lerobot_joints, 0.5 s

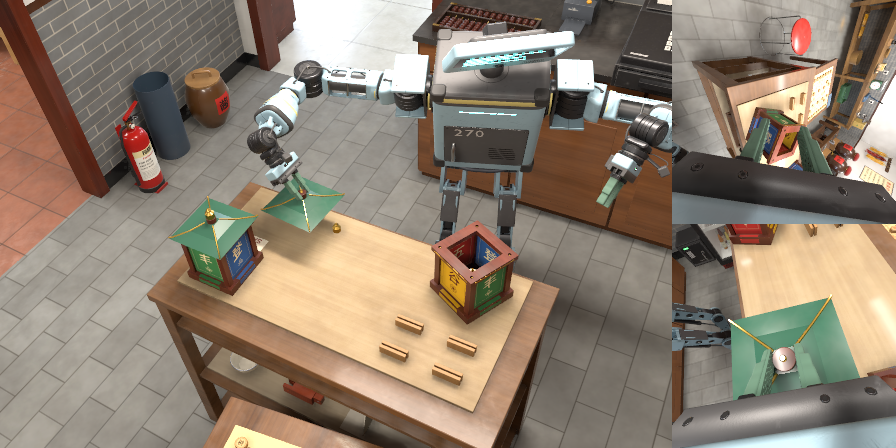R joints 86 99 -71 89 -48 78 -83, 374 -551 185, 24 57 -79, 92 -39 0, 29. L joints 104 78 -56 119 -83 70 98, 482 316 346, 57 -41 -71, 57 -41 71, 40. Torso joints 453. Base. Camera 1816 -20 1609, -67 -20 -72, -20 98 -9
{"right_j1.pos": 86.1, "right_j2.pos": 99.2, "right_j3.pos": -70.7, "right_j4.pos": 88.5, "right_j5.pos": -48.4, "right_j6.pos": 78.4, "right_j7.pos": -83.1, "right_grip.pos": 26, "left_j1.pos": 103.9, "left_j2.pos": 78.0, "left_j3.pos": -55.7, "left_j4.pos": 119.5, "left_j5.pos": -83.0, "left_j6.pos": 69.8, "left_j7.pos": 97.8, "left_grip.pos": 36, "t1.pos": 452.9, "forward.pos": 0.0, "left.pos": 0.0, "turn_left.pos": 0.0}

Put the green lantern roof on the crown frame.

{"right_j1.pos": 87.7, "right_j2.pos": 96.2, "right_j3.pos": -60.3, "right_j4.pos": 105.4, "right_j5.pos": -55.0, "right_j6.pos": 73.1, "right_j7.pos": -55.7, "right_grip.pos": 0, "left_j1.pos": 103.8, "left_j2.pos": 78.1, "left_j3.pos": -55.7, "left_j4.pos": 119.5, "left_j5.pos": -82.9, "left_j6.pos": 69.8, "left_j7.pos": 97.7, "left_grip.pos": 36, "t1.pos": 452.9, "forward.pos": 0.0, "left.pos": 0.0, "turn_left.pos": 0.0}
